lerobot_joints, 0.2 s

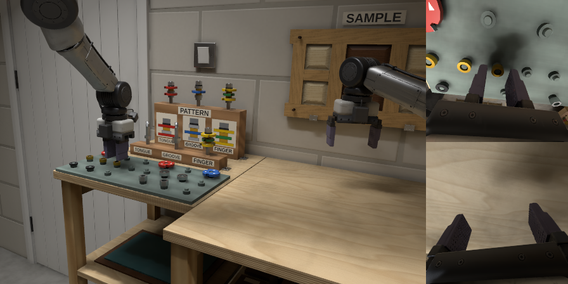R joints -13 8 -32 122 0 -106 32, 250 -99 129, 0 0 -100, 0 -100 0, 94. L joints -1 65 -39 85 62 -51 -10, 305 536 47, 0 0 -100, -40 -92 0, 32. Torso joints 774. Base. Camera -631 189 325, 97 7 -24, 8 -100 3
{"right_j1.pos": -13.5, "right_j2.pos": 8.3, "right_j3.pos": -31.6, "right_j4.pos": 121.6, "right_j5.pos": -0.2, "right_j6.pos": -105.9, "right_j7.pos": 32.5, "right_grip.pos": 100, "left_j1.pos": -1.3, "left_j2.pos": 65.0, "left_j3.pos": -39.1, "left_j4.pos": 84.7, "left_j5.pos": 61.9, "left_j6.pos": -51.3, "left_j7.pos": -10.0, "left_grip.pos": 34, "t1.pos": 774.1, "forward.pos": 0.0, "left.pos": 0.0, "turn_left.pos": 0.0}

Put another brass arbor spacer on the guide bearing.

{"right_j1.pos": -13.4, "right_j2.pos": 8.2, "right_j3.pos": -31.6, "right_j4.pos": 121.6, "right_j5.pos": -0.2, "right_j6.pos": -105.9, "right_j7.pos": 32.5, "right_grip.pos": 100, "left_j1.pos": -0.7, "left_j2.pos": 62.9, "left_j3.pos": -39.6, "left_j4.pos": 81.9, "left_j5.pos": 61.2, "left_j6.pos": -50.7, "left_j7.pos": -11.4, "left_grip.pos": 28, "t1.pos": 774.1, "forward.pos": 0.0, "left.pos": 0.0, "turn_left.pos": 0.0}
